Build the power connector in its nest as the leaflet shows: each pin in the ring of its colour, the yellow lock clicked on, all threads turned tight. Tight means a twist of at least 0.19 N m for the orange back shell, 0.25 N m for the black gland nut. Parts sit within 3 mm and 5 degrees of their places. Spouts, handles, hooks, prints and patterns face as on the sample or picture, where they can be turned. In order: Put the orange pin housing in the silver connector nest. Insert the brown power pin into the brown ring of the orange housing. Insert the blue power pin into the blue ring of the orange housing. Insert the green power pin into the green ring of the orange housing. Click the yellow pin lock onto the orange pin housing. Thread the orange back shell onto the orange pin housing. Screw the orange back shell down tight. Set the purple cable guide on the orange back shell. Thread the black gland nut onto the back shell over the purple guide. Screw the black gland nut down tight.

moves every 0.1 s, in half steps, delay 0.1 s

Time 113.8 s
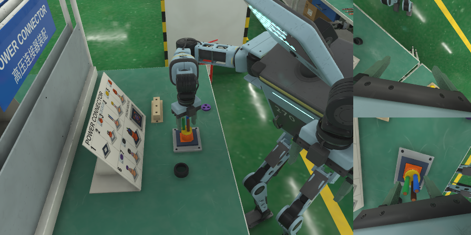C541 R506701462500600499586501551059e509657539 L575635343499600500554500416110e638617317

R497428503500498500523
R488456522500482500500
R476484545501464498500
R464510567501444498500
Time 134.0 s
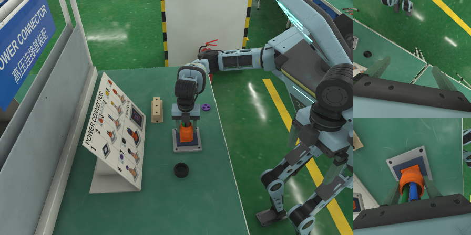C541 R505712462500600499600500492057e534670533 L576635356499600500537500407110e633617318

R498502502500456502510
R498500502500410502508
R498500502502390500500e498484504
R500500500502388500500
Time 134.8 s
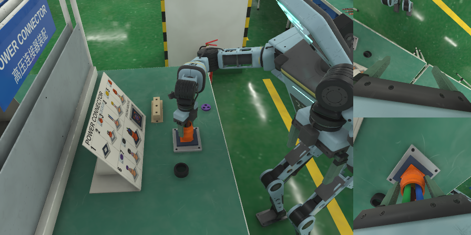C541 R505713463500600499540501592065e533667534 L576635356499600500537500407110e633617318

R500500502500390500500
R500500502500390500500e498488502
R500500500500392500500
R500500500500390500500
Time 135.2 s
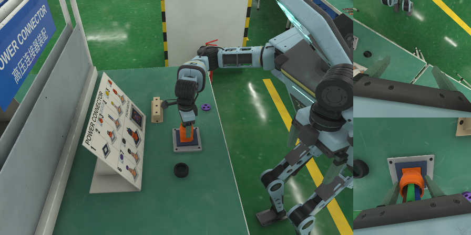C541 R505713463500600499461501592065e533665535 L576635356499600500538500407110e633617318

R500500500500392500500
R500500500502390500500
R500500500502390500500
R500500500500390500500e498488500
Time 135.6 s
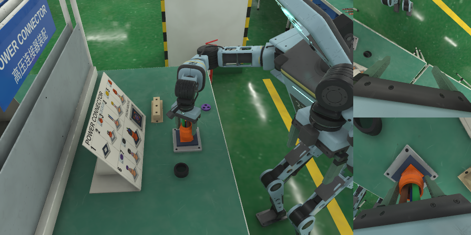C541 R505713463499600499406500535065e533665535 L576635356499600500537500407110e633617318

R500500500500390498500
R500500500500390498500
R500500500500392500500
R500500500500392500500
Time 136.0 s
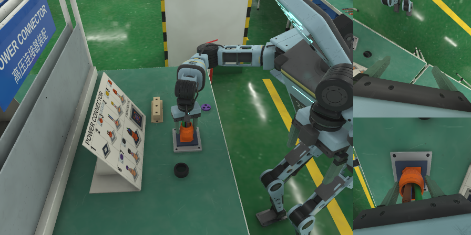C541 R505713463500600499410500456065e533663535 L576635356499600500537500407110e633617318

R500500500500390500500
R500500500500390500500
R500500500500390500500e498490498
R500500500500404500486
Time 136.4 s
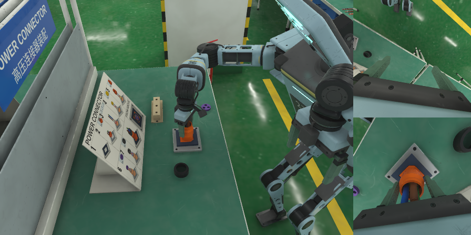C541 R505713463499600499470499405065e533662535 L576635356499600500537500407110e633617318

R500500500500480500500
R500502500500560500500
R500502500500602500500
R500502500500610500500
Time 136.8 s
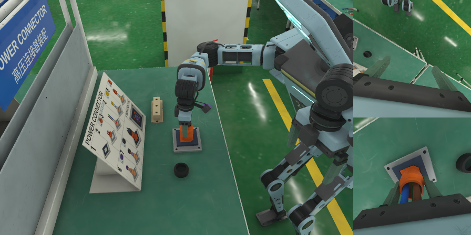C541 R505713463499600499467499405057e533662535 L576635356499600500537500407110e633617318

R500502500500610500493
R498502498500610500504e500500500
R498502498500608500500
R498502498500610500500
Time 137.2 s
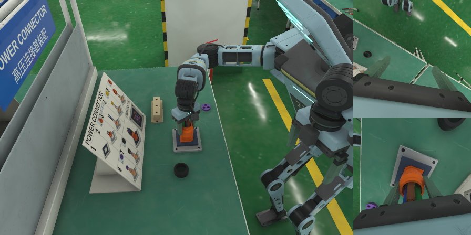C541 R505713463500600499409500458057e533663535 L576635356499600500537500407110e633617318

R498502498500612502500
R496502498498610502500
R496502498498610502500
R496502498500610502500
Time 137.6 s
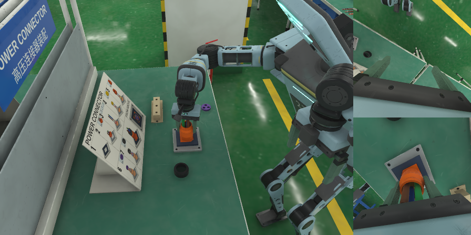C541 R506713463500600499407501537057e533665535 L576635356499600500537500407110e633617318

R496502498500610502500e500502498
R494502498500612502500
R494502500500612502500
R494502500500610504500
